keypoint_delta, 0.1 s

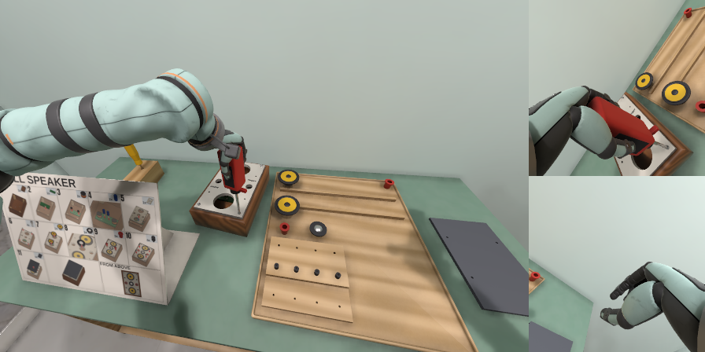R 527 206 237, 11 94 32, 32 -34 88, 9, tips 13 24 104, 13 55 106, 5 37 62. L -78 270 328, -4 100 0, -36 -1 -93, 36, tips 9 -14 104, 20 -63 105, 5 -64 105. Base. Head 9 29. Camera 522, -2 67 74, 100 4 0

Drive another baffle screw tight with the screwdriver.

R500500499499502496502499504t500499500i500500500m500500500 L500503499505501515495501487t502473493i499515496m500513495 B500500500
